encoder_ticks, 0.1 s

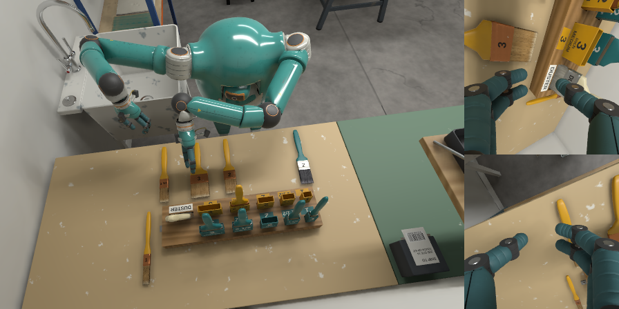R joints 128 131 -83 133 113 -100 -40, 286 -421 180, 1 0 -100, 33 94 0, 34, tips 0 -26 145, 12 25 146, -12 25 146. L joints 114 -2 -57 79 41 -108 -77, 468 -228 149, 60 -5 -80, 79 24 57, 35, tips 0 27 145, 12 -26 146, -12 -25 146. Torso joints 397. Base. Camera 906 -91 1010, -48 2 -88, 12 99 -5
3501,3542,1098,3558,3333,913,1591,34,0,-26,145,12,25,146,-12,25,146,3350,2020,1403,2944,2512,815,1167,35,0,27,145,12,-26,146,-12,-25,146,397,0,0,2048

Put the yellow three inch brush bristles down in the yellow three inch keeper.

3499,3541,1094,3559,3331,916,1590,34,0,-25,145,12,25,146,-12,25,146,3384,2029,1398,2907,2666,825,1432,35,0,26,145,12,-26,146,-12,-25,146,398,0,0,2048
